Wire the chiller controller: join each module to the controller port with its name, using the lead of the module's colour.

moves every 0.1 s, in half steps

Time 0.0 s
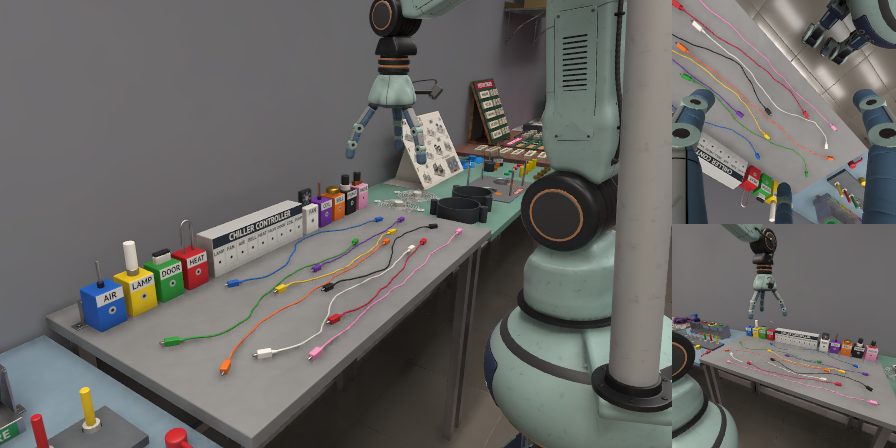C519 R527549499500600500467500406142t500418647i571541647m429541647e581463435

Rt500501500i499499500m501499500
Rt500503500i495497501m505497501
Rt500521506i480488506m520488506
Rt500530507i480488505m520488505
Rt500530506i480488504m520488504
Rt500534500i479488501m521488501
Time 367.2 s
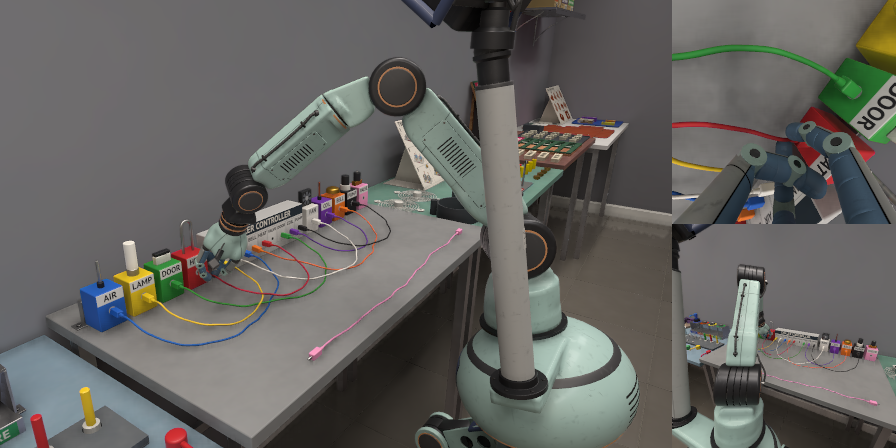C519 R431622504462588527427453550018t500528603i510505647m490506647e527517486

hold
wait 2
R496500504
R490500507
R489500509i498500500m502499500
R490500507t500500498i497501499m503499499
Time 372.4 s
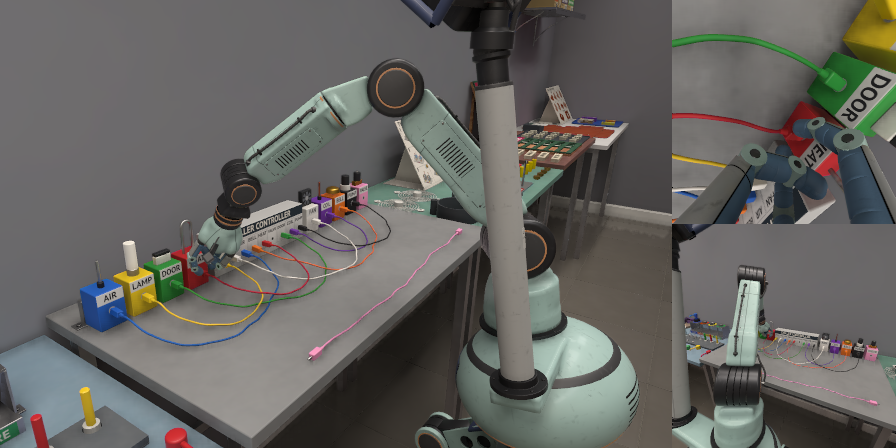C519 R429618505462588527428453551029t500528602i517509647m483509646e527517486

R573458528500518500500
R590472544499522499500
R595490551499524499500
R596500553499526499500
R596502555500526497500
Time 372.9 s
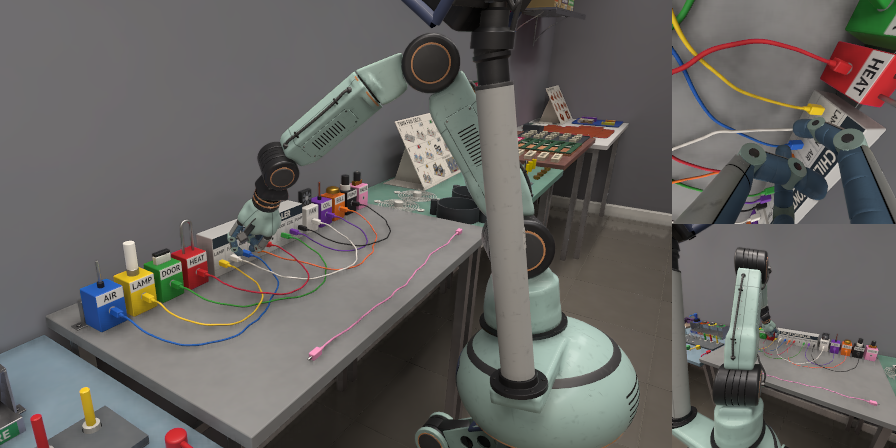C519 R452612517468589533439454565029t500528602i517509647m483509646e544506488

R596502555500526497500
R596502555500526497500
R596502555499526499500
R596502555499526499500
R596502555500528497500
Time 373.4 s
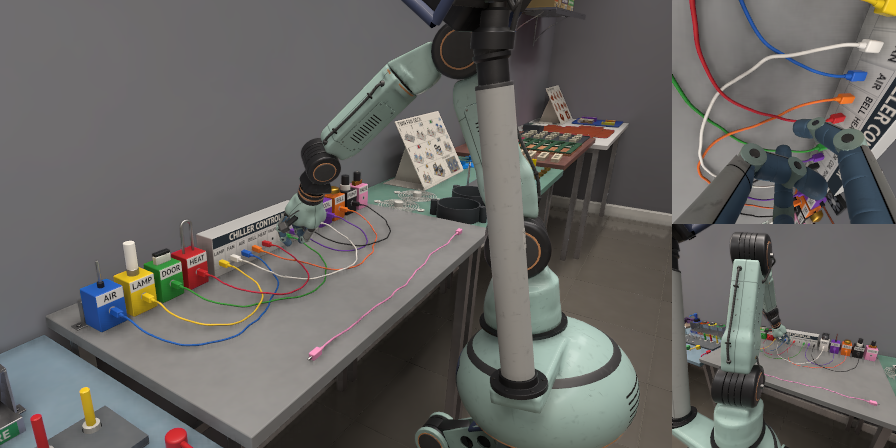C519 R479613532477589539456455578029t500528602i517509647m483509646e558500489

R595502557501526499500
R595500557501526499500
R596500555499526499500
R596500555499526499500
R595502557500526497500
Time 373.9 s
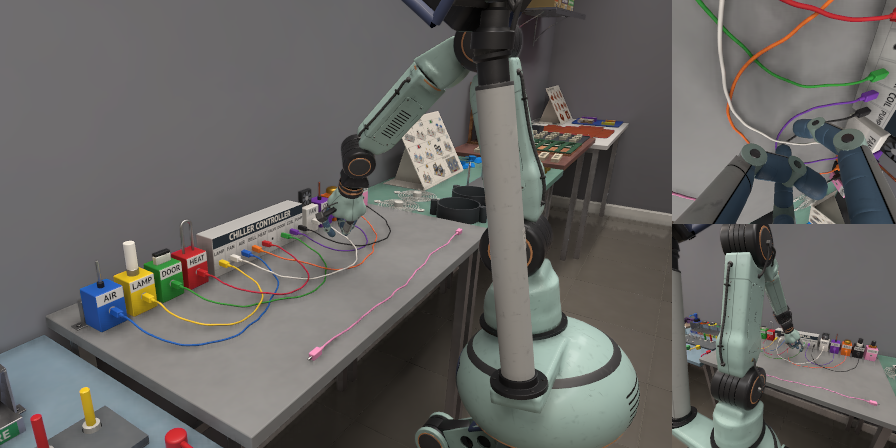C519 R506613547487590542476456586029t500528602i517509647m483509646e568497487

R595502557500526497500
R595500557500526500500
R595500557501526499500
R596500558500526497500
R595500560500526497500
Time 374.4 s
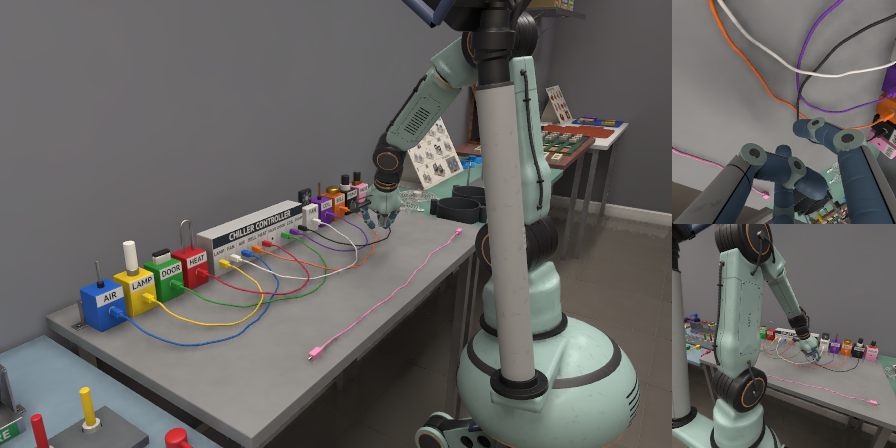C519 R532613562498590544497456590029t500528602i517509647m483509646e571496485

R596500561500528500500
R595500560500526500500
R595500560500526497500
R595500560500526497500
R596500561501526499500
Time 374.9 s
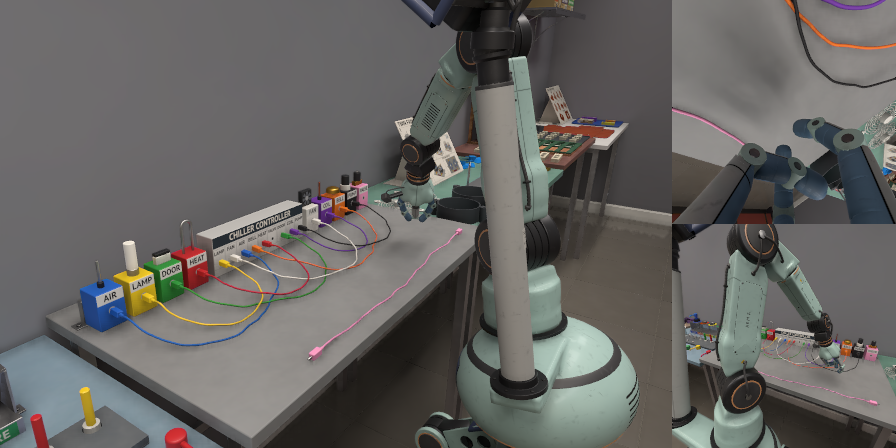C519 R558614578508590542519457588029t500528602i517509647m483509646e570497490

R596502561500526500500
R595504560499526499500
R595510560500524497500
R591514555501524499500
R570514542500518500500
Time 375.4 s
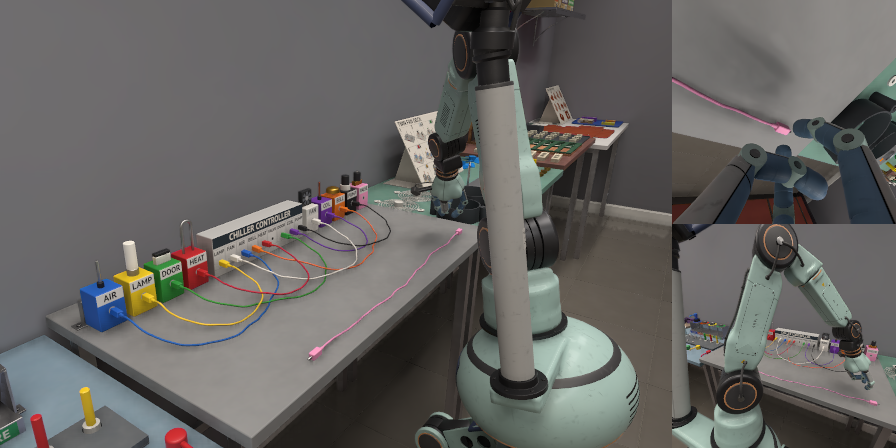C519 R581615591517591538537458583029t500528602i517509647m483509646e571501504

R546512530501510499500
R523506516501504499500
hold
hold
hold
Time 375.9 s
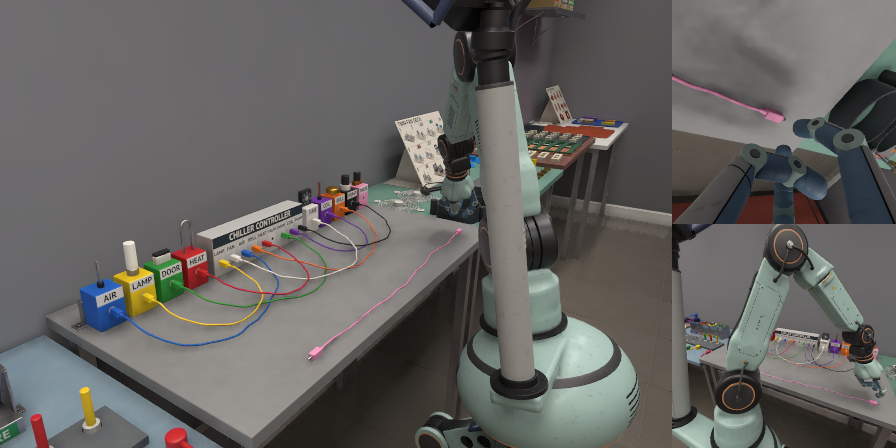C519 R590617597519591537543458580029t500528602i517509647m483509646e572502508

R498516496500506500500
R498534490500512500500
R497546489500512500500
R497548492500510500500
R498540496
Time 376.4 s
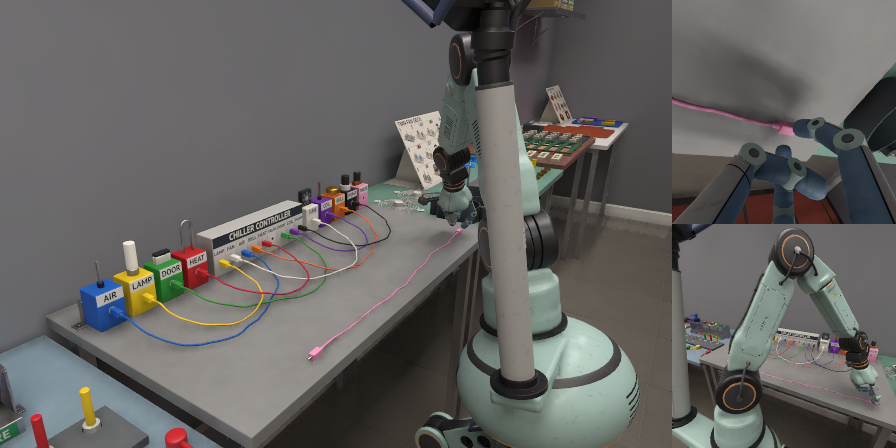C519 R590626595523591536549458576029t500528602i517509647m483509646e571505514

R501526499500502500500
R501512499
hold
hold
hold
Ri486492495m514493495
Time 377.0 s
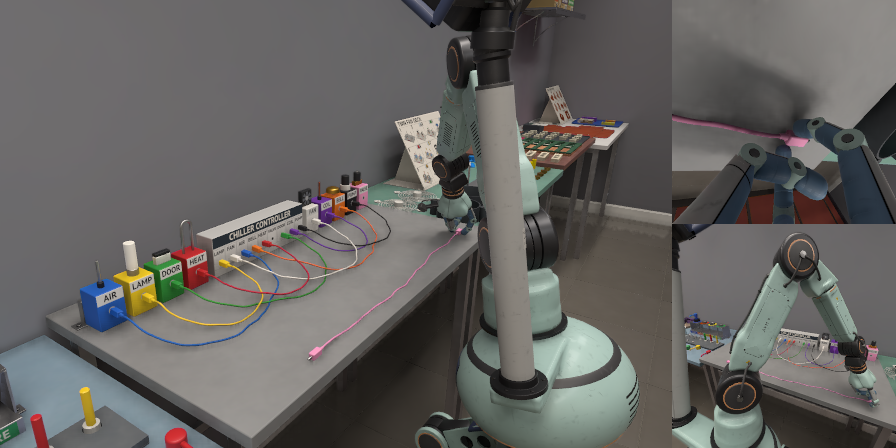C519 R590629594523591535550458576029t500528602i517509647m483509646e570506516

Ri483490490m517491490
Ri483490490m517491490
Ri482493489m518493489
Ri480497488m520496488
Ri479499488m521499488
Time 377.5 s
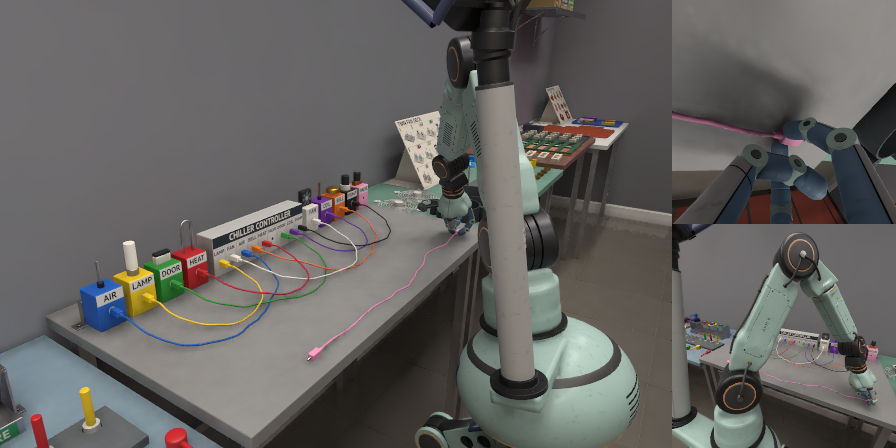C519 R590629594523591535550458576019t500528602i512501643m488501643e570506516

Rt500500499
Rt500500498i479500489
Rm520499489
hold
hold
